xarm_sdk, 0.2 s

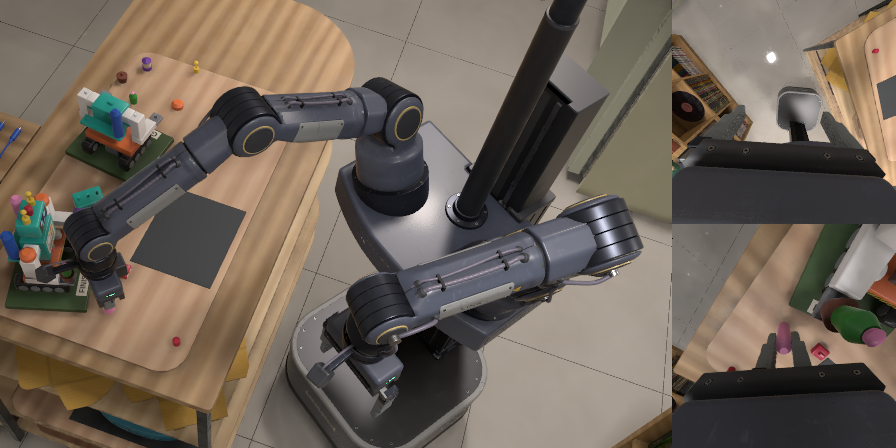R 662 -251 911, 0 0 -100, -14 -99 0, 20. L 475 199 1190, 0 0 -100, 0 -100 0, 110. Base. Camera 860 433 2237, -42 -36 -83, -79 60 13
right.set_servo_cartesian([661.6, -251.3, 911.3, 179.9, -0.1, -8.1])
right.set_gripper_position(153)
left.set_servo_cartesian([474.9, 199.0, 1189.8, -180.0, 0.1, 0.0])
left.set_gripper_position(850)
base.move(0.0, 0.0, 0.0)

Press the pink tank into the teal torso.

right.set_servo_cartesian([661.9, -251.6, 911.4, 179.9, -0.2, -8.0])
right.set_gripper_position(2)
left.set_servo_cartesian([475.1, 199.1, 1189.7, -180.0, 0.1, 0.0])
base.move(0.1, -0.1, 0.0)
